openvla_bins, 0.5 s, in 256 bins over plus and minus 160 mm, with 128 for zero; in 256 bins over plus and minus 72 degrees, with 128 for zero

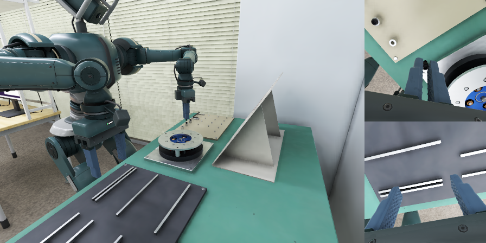R -174 99 466, 3 93 36, -46 33 -82, 71. L 17 -26 849, 3 93 36, 28 34 -90, 9. Base. Camera 363, -3 -94 -35

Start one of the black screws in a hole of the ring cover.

128 128 128 128 128 128 164 138 138 100 127 95 115 0 128 128 128
